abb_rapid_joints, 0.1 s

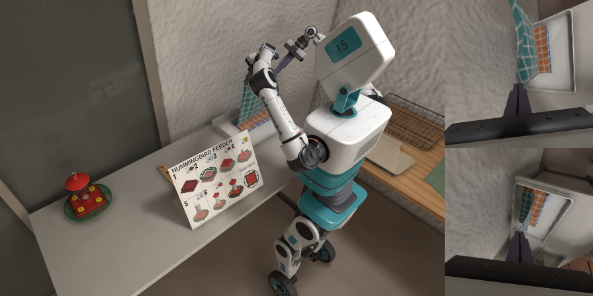R joints 94 48 -68 63 -71 86 -76, 620 -269 318, 29 55 -78, -94 2 -34, 2. L joints 129 0 -120 67 -67 63 -32, 620 -27 336, 52 -7 -85, -85 1 -52, 2. Torso joints 400. Base. Camera -314 923 1120, 56 -46 -69, -64 -77 0
T_ROB_R: MoveAbsJ [93.8,47.8,-68.4,63.1,-71.4,85.7,-76.4], vmax, fine, tool0;
T_ROB_R: g_MoveTo 1.9;
T_ROB_L: MoveAbsJ [129.5,-0.3,-120.3,66.5,-66.7,62.9,-31.5], vmax, fine, tool0;
T_ROB_L: g_MoveTo 1.8;
Set_torso [399.8];
Set_base [0.0,0.0,0.0];

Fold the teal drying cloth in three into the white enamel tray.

T_ROB_R: MoveAbsJ [93.7,46.9,-69.0,61.4,-70.7,88.0,-75.6], vmax, fine, tool0;
T_ROB_R: g_MoveTo 0.0;
T_ROB_L: MoveAbsJ [129.0,-0.3,-120.2,67.3,-66.3,63.6,-31.2], vmax, fine, tool0;
T_ROB_L: g_MoveTo 0.0;
